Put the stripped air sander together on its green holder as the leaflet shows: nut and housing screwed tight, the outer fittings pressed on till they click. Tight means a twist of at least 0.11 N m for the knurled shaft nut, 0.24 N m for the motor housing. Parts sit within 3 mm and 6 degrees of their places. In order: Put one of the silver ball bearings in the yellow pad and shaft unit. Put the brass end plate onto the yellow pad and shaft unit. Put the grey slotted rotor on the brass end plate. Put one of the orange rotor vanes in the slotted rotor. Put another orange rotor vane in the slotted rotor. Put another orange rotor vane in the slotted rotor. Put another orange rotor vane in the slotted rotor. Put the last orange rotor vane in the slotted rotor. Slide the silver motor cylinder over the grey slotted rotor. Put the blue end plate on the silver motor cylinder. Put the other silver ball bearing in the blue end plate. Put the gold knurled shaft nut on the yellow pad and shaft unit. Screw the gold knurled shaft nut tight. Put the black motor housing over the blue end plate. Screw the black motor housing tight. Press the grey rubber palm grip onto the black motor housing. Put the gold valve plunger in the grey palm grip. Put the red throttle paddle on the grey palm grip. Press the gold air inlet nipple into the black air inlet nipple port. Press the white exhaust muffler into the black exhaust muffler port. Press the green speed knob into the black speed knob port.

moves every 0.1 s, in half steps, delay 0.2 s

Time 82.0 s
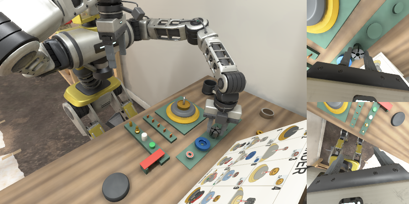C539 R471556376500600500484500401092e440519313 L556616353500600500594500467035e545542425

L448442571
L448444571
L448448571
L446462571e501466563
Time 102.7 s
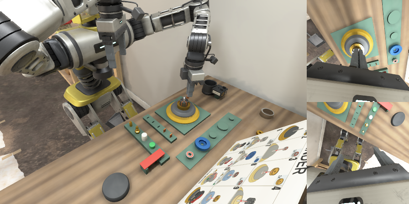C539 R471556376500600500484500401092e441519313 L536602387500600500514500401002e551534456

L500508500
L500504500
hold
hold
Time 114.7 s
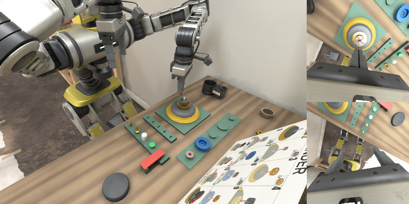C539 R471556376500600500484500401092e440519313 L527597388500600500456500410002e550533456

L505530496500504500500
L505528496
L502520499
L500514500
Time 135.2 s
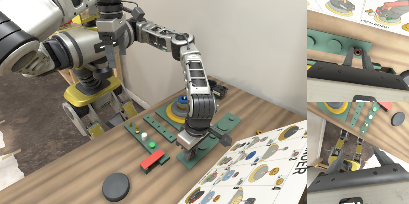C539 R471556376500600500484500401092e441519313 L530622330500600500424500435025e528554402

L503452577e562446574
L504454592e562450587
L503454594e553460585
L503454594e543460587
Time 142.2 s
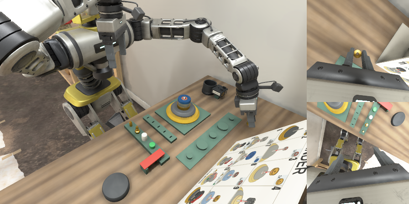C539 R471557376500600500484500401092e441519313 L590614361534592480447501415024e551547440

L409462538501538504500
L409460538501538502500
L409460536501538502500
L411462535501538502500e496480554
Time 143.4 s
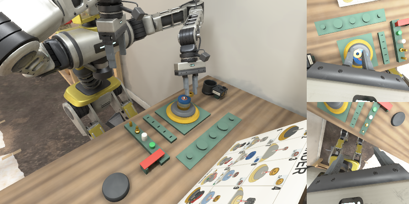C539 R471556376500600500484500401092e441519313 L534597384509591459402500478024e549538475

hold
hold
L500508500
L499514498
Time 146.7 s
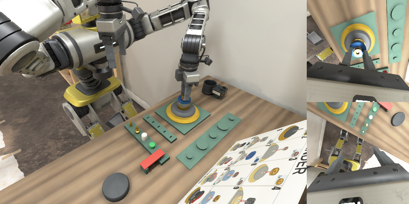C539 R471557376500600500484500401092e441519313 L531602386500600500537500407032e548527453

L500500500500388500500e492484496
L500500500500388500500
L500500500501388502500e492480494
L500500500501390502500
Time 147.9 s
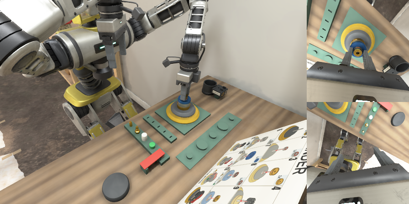C539 R471556376500600500484500401092e441519313 L531602386500600500529500596032e545520451

L500500500500388500500
L502500499500388500500
L500498500500404500500
L500500500498432501500e490484497
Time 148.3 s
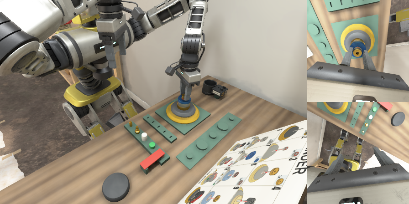C539 R471557376500600500484500401092e441519313 L531602386500600500450500586032e544518451

L500500500500460500500
L500500500500482500500
L500500500500496500489
hold
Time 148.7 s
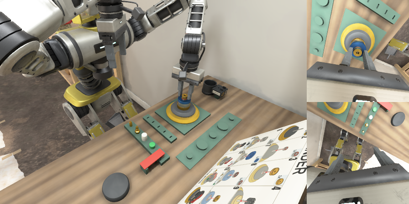C539 R471556376500600500484500401092e441519313 L531602386500600500417500556032e542516450

hold
hold
L500500500500526500495
L498500501500572500500
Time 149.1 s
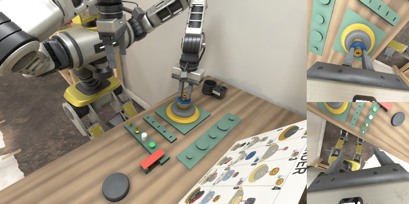C539 R471557376500600500484500401092e441519313 L531602386500600500417500556024e543516450

L498500501500606500500e513522508
L498500501500618500500
L498500501500620500500e511522507
L498500501500618500500
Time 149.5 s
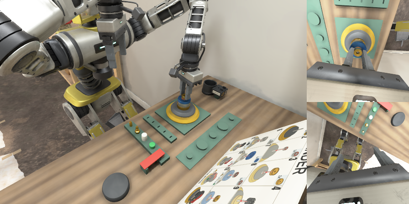C539 R471556376500600500484500401092e441519313 L531602386500600500469500595024e545520452

L498500501500618500500
L498500501500618500500e510520503
L498500501500620500500
L498500501500620500500e505514502
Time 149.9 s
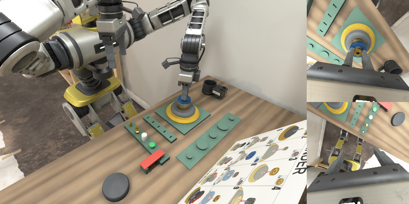C539 R471556376500600500484500401092e441519313 L531602386500600500553500585024e547525453

L499500503500618500500
L499500503502618499500
L499500503502618499500e506516500
L500500500500618500500
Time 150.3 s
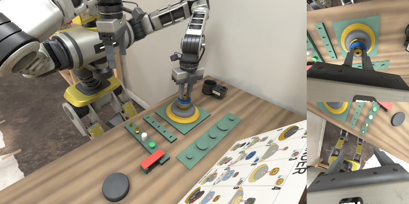C539 R471557376500600500484500401092e440519313 L531602386500600500599500514024e549529454

L500500500500620500500e504512501
L500500500500620500500
L500500500500618500500
L500500500500618500500e503510501
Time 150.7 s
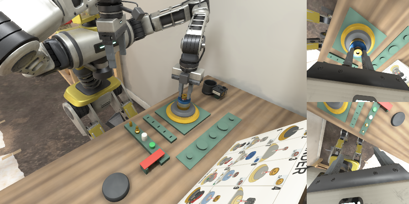C539 R471556376500600500484500401092e441519313 L531602386500600500581500441024e550531454

L500500500500618500500
L500500500500618500500
L500500500500620500500e503510501
L500500500499620498500
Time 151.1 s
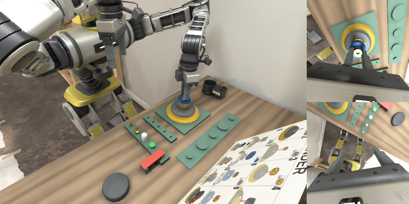C539 R471557376500600500484500401092e441519313 L531602386500600500497500400024e551535454

L500500500499618498500
L500500500500618500500e503508501
L500500500500618500500
L500500500500620500500
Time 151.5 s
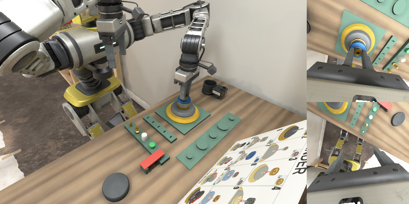C539 R471556376500600500484500401092e441519313 L531602386500600500421500439024e551537455

L500500500500602500500e501508497
L500500500500572500500
L500500500500542500500
L500500500500518500500
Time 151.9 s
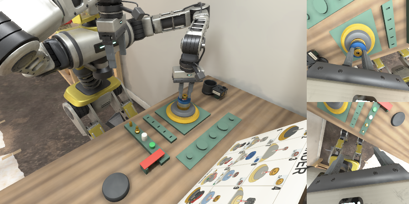C539 R471556376500600500484500401092e441519313 L531602386500600500400500501024e552538455

hold
hold
L500500500500500500510
L500500500500500500508
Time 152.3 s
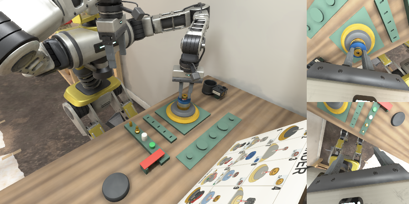C539 R471557376500600500484500401092e441519313 L531602386500600500401500514024e552539455

hold
hold
L500500500500492500500
L500500500500450500500
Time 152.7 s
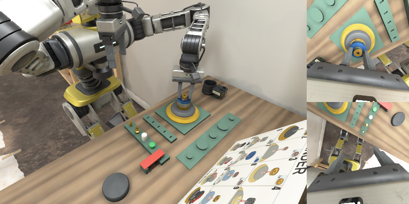C539 R471557376500600500484500401092e441519313 L531602386500600500401500514032e552539455

L500500500500406500500e497490497
L500500500500386500500
L500500500500382500500e497488497
L500500500500382500500
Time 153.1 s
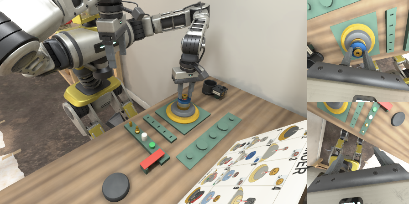C539 R471557376500600500484500401092e441519313 L531602386500600500409500459032e551538455

L500500500500382500500e497488497
L500500500500380500500
L500498500500380500500e496484499
L500500500500382500500
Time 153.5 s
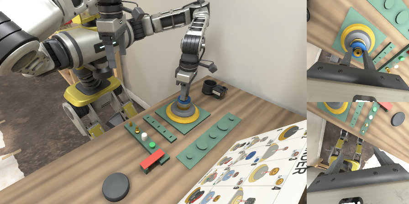C539 R471557376500600500484500401092e441519313 L531602386500600500462500407032e551536455

L500500500500382500500
L500500500500382500500e495484498
L500500500500382500500
L500500500500380500500
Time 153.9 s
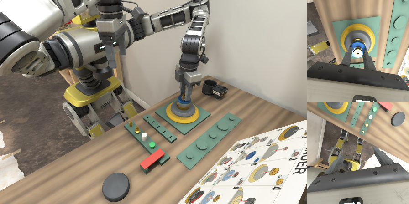C539 R471557376500600500484500401092e441519313 L531602386500600500556500417032e550532454

L500500500500380500500e497488497
L500500500500382500500
L500500500500382500500e493480498
L500500500501380502500
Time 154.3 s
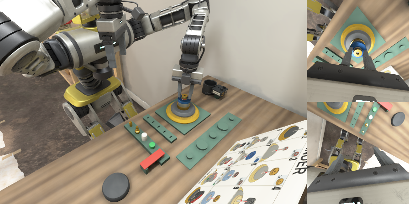C539 R471556376500600500484500401092e441519313 L531602386500600500600500490032e549530454

L500498500498380501500
L500500500500382500500e493480498
L500500500500382500500
L499500498500382500500
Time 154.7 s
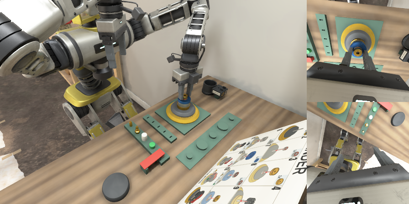C539 R471556376500600500484500401092e441519313 L531602386500600500571500570032e548526453

L498500501500380500500e492482496
L500500500500380500500
L500500500500382500500e487474494
L500500500500382500500
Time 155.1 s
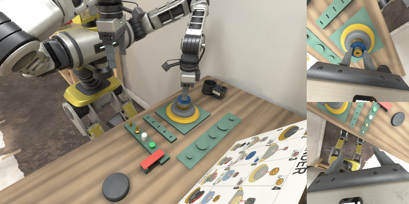C539 R471556376500600500484500401092e441519313 L531602386500600500492500600032e546522452

L500498500500386500500
L500500500500412500500
L500500500500444500500e492484496
L500500500500472500500
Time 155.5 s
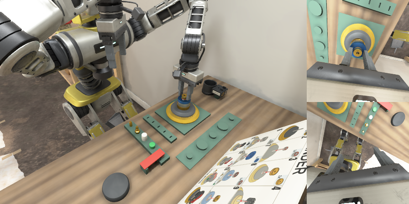C539 R471557376500600500484500401092e441519313 L531602386500600500424500565032e544518451

L500500500500490500488
hold
hold
hold
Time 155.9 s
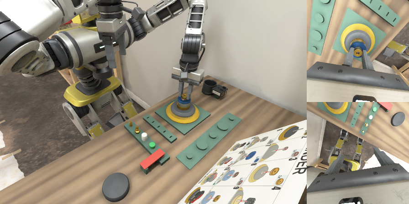C539 R471557376500600500484500401092e441519313 L531602386500600500416500554024e543516450

L500500500500510500495
L500500500500550500500
L500500500500592500500
L500500500500614500500e511520509
L500500500500618500500
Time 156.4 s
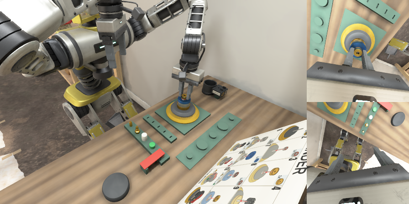C539 R471557376500600500484500401092e441519313 L531602386500600500432500573024e545519451

L500500500500618500500
L500500500500618500500e509518507
L500500500500618500500
L500500500500620500500e508518506
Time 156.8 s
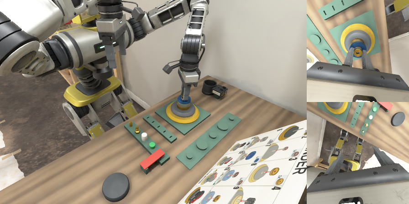C539 R471557376500600500484500401092e441519313 L531602386500600500500500600024e546523452

L500500500500620500500
L500500500500618500500e506514504
L500500500500618500500
L500500500500618500500
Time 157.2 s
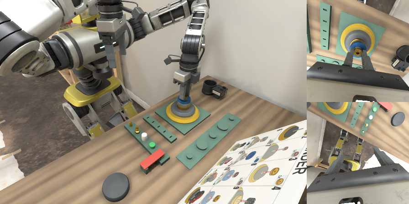C539 R471556376500600500484500401092e441519313 L531602386500600500584500555024e548527453

L500500500500618500500e505514502
L500500500500618500500
L500500500500620500500e504514499
L500500500500620500500
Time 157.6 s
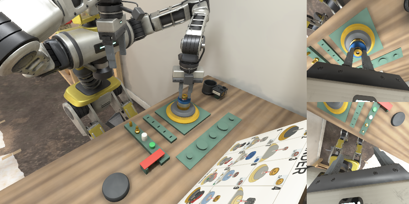C539 R471556376500600500484500401092e441519313 L531602386500600500598500483024e549530454

L500500500500618500500e503510501
L500500500500618500500
L500500500500620500500
L500500500500620500500e503508501
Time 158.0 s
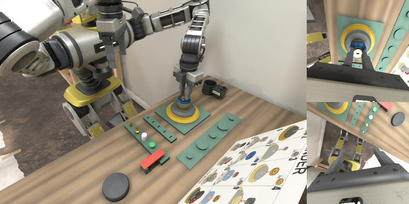C539 R471557376500600500484500401092e441519313 L531602386500600500540500408024e550534454

L500500500500618500500
L500500500500618500500
L500500500500618500500e503510501
L500500500500618500500
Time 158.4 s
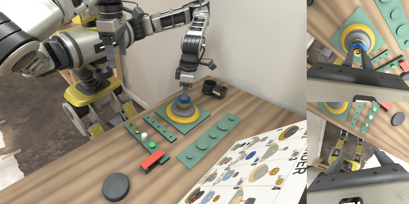C539 R471556376500600500484500401092e441519313 L531603386500600500455500410024e551536455

L500500500500620500500
L500500500500614500500e503508501
L500500500500588500500
L500500500500556500500
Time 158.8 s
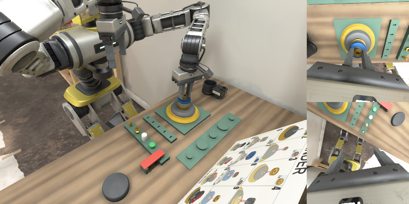C539 R471556376500600500484500401092e441519313 L531603386500600500403500476024e552538455

L500500500500528500500
hold
hold
L500500500500500500510
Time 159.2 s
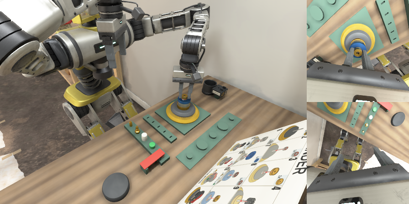C539 R471557376500600500484500401092e441519313 L531603386500600500401500513024e552539455

L500500500500500500508
hold
hold
L500500500500492500500
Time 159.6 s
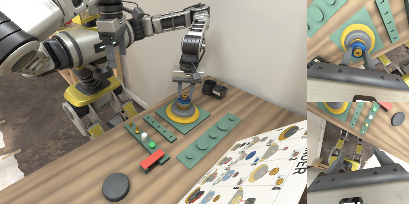C539 R471557376500600500484500401092e441519313 L531603386500600500401500513032e552539455

L500500500500452500500e498492501
L500500500500408500500
L500500500500386500500
L500500500500382500500e497488499
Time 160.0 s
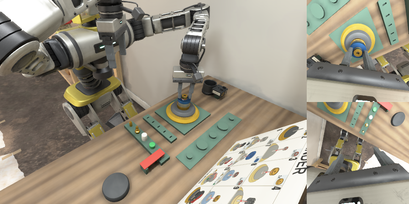C539 R471557376500600500484500401092e441519313 L531603386500600500400500498032e552539455

L500500500500382500500
L500500500500382500500
L501500502500380500500e496484499
L500500500500380500500
